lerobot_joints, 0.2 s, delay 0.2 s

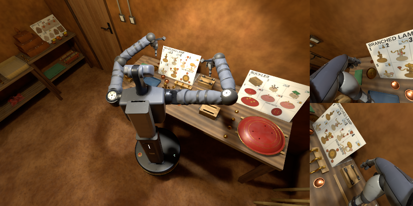R joints 47 124 -38 116 115 -55 2, 366 -492 308, 0 0 -100, 100 2 0, 95, tips 15 -9 124, 24 100 126, 6 103 125, -10 40 67, -22 39 60. L joints 102 3 -71 71 61 -97 62, 608 -53 354, 0 0 -100, -100 0 0, 96, tips 15 12 123, 21 -106 124, 4 -106 125, -13 -107 122, -28 -104 102. Torso joints 610. Base. Camera -578 -211 1165, 59 13 -80, 6 -99 -12
{"right_j1.pos": 47.3, "right_j2.pos": 124.1, "right_j3.pos": -38.2, "right_j4.pos": 115.7, "right_j5.pos": 115.1, "right_j6.pos": -55.5, "right_j7.pos": 2.0, "right_grip.pos": 99, "right_thumb_x.pos": 15.2, "right_thumb_y.pos": -8.7, "right_thumb_z.pos": 124.0, "right_index_x.pos": 23.9, "right_index_y.pos": 99.6, "right_index_z.pos": 125.6, "right_middle_x.pos": 6.0, "right_middle_y.pos": 102.9, "right_middle_z.pos": 125.4, "right_ring_x.pos": -10.0, "right_ring_y.pos": 40.2, "right_ring_z.pos": 66.8, "right_little_x.pos": -21.6, "right_little_y.pos": 38.6, "right_little_z.pos": 60.3, "left_j1.pos": 102.5, "left_j2.pos": 3.2, "left_j3.pos": -71.1, "left_j4.pos": 70.8, "left_j5.pos": 61.1, "left_j6.pos": -97.1, "left_j7.pos": 61.7, "left_grip.pos": 100, "left_thumb_x.pos": 15.1, "left_thumb_y.pos": 12.0, "left_thumb_z.pos": 123.1, "left_index_x.pos": 21.1, "left_index_y.pos": -105.7, "left_index_z.pos": 124.2, "left_middle_x.pos": 4.0, "left_middle_y.pos": -106.2, "left_middle_z.pos": 125.3, "left_ring_x.pos": -12.5, "left_ring_y.pos": -106.9, "left_ring_z.pos": 121.6, "left_little_x.pos": -28.1, "left_little_y.pos": -104.4, "left_little_z.pos": 102.2, "t1.pos": 610.4, "forward.pos": 0.0, "left.pos": 0.0, "turn_left.pos": 0.0}

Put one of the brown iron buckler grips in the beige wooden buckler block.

{"right_j1.pos": 47.5, "right_j2.pos": 112.0, "right_j3.pos": -41.9, "right_j4.pos": 106.9, "right_j5.pos": 116.0, "right_j6.pos": -55.6, "right_j7.pos": -14.8, "right_grip.pos": 59, "right_thumb_x.pos": 15.3, "right_thumb_y.pos": 11.7, "right_thumb_z.pos": 124.4, "right_index_x.pos": 23.7, "right_index_y.pos": 79.7, "right_index_z.pos": 125.6, "right_middle_x.pos": 6.0, "right_middle_y.pos": 82.2, "right_middle_z.pos": 125.3, "right_ring_x.pos": -10.1, "right_ring_y.pos": 40.4, "right_ring_z.pos": 66.1, "right_little_x.pos": -21.5, "right_little_y.pos": 38.7, "right_little_z.pos": 59.7, "left_j1.pos": 102.5, "left_j2.pos": 3.3, "left_j3.pos": -71.1, "left_j4.pos": 70.9, "left_j5.pos": 61.1, "left_j6.pos": -97.1, "left_j7.pos": 61.7, "left_grip.pos": 100, "left_thumb_x.pos": 15.1, "left_thumb_y.pos": 12.0, "left_thumb_z.pos": 123.1, "left_index_x.pos": 21.1, "left_index_y.pos": -105.7, "left_index_z.pos": 124.2, "left_middle_x.pos": 4.0, "left_middle_y.pos": -106.2, "left_middle_z.pos": 125.3, "left_ring_x.pos": -12.5, "left_ring_y.pos": -106.9, "left_ring_z.pos": 121.6, "left_little_x.pos": -28.1, "left_little_y.pos": -104.4, "left_little_z.pos": 102.2, "t1.pos": 610.4, "forward.pos": 0.0, "left.pos": 0.0, "turn_left.pos": 0.0}
